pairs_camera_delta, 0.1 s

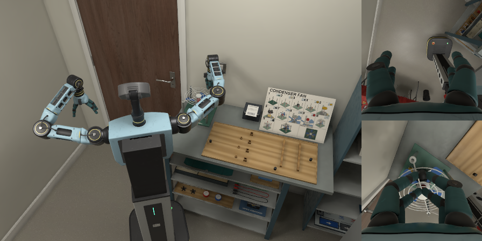R 208 -233 2023, 1 73 69, 22 67 -71, 10, tips 19 -12 131, 19 15 131, -19 6 128, -19 -6 128. L -580 -54 1755, 3 73 68, 98 -15 11, 112, tips 19 66 131, 19 -66 131, -19 -66 131, -19 66 131. Base. Camera 1457, -4 -73 -69

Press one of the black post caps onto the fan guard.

R: position x=+6 y=-6 z=+22 rotation rx=-0.1 ry=+0.1 rz=+0.0 grip=-10 thumb thumb_x=+0 thumb_y=+9 thumb_z=-4 index index_x=+0 index_y=-15 index_z=-6 middle middle_x=+0 middle_y=-5 middle_z=-2 ring ring_x=+0 ring_y=+5 ring_z=-2 | L: position x=+0 y=+0 z=+0 ring ring_x=+0 ring_y=+0 ring_z=+0 | base forward=+0 left=+0 turn_left=+0.0
